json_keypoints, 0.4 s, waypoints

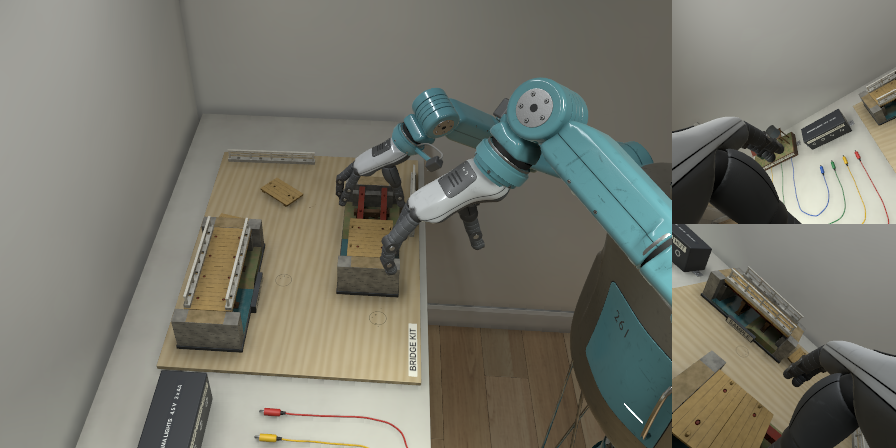R 413 -471 1014, 2 3 -100, 94 -33 1, 96, tips 15 -10 124, 21 104 125, 4 105 125. L 469 -62 1291, 0 0 -100, -100 0 0, 96, tips 15 12 123, 21 -106 124, 4 -106 125. Base. Camera 742 492 1909, -19 -70 -69, -97 26 0
{"right": {"points": [410.9, -475.6, 1134.2, 358.8, -452.0, 1013.9, 468.1, -490.7, 1014.8], "thumb": [15.2, -10.1, 123.5], "index": [20.8, 104.1, 124.7], "middle": [4.4, 104.5, 125.1]}, "left": {"points": [468.7, -62.4, 1411.4, 410.6, -62.5, 1291.4, 526.6, -62.4, 1291.3], "thumb": [15.2, 12.0, 123.1], "index": [21.2, -105.7, 124.2], "middle": [4.1, -106.2, 125.3]}, "base": [0.0, 0.0, 0.000]}

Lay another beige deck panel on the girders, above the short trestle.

{"right": {"points": [410.8, -475.5, 1134.3, 358.9, -452.1, 1013.9, 467.9, -490.7, 1014.9], "thumb": [15.2, -10.3, 123.5], "index": [20.7, 103.5, 125.0], "middle": [4.5, 104.7, 125.0]}, "left": {"points": [468.6, -62.4, 1411.8, 410.5, -62.5, 1291.9, 526.5, -62.4, 1291.8]}, "base": [29.0, 9.1, -0.013]}
